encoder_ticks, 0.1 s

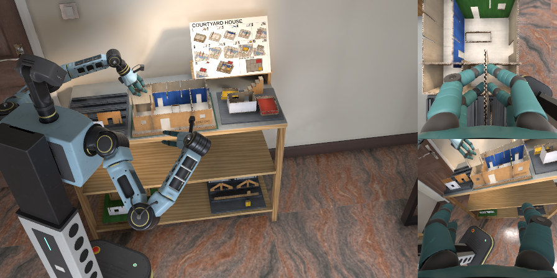R joints -44 36 81 127 -58 94 -116, 283 -396 270, 57 62 -54, 55 -78 -32, 112, tips 19 -66 131, 19 66 131, -19 66 131, -19 -66 131. L joints 87 15 -79 67 -94 72 -100, 608 -17 195, 24 -36 -90, -87 -49 -4, 0, tips 19 4 130, 19 -9 130, -19 -8 130, -19 6 130. Torso joints 675. Base. Camera -777 -1012 1307, 69 32 -65, 39 -92 -4
1544,2462,2975,3497,1386,3114,732,112,19,-66,131,19,66,131,-19,66,131,-19,-66,131,3040,2224,1144,2813,978,2865,912,0,19,4,130,19,-9,130,-19,-8,130,-19,6,130,675,0,0,2048

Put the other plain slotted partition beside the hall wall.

1544,2462,2975,3497,1386,3114,732,112,19,-66,131,19,66,131,-19,66,131,-19,-66,131,3032,2224,1140,2814,973,2857,911,0,19,-21,114,19,27,104,-19,28,104,-19,-28,103,675,0,0,2048
